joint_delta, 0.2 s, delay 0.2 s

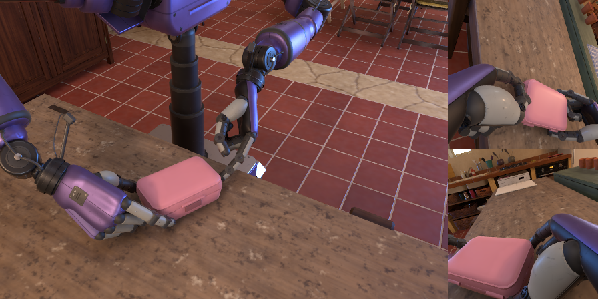R joints 64 118 -103 108 15 30 117, 437 -767 25, 31 68 -67, 92 -39 3, 87, tips 27 4 218, 25 154 219, 11 79 110, -18 75 98, -39 73 89. L joints 77 -14 -92 82 60 -37 126, 461 -556 98, -52 -80 -29, -75 28 60, 0, tips 57 -136 166, 50 -193 212, 9 -70 112, -17 -66 103, -38 -66 96. Torso joints 399. Camera 934 -1274 766, -38 68 -62, 87 49 1

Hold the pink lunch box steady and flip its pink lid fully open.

R502498497499500501497485t500535499i504467499m500500500r500500500l501500500 L500492497494495502505500t500500500i500501500m500500500r500500500l500500500
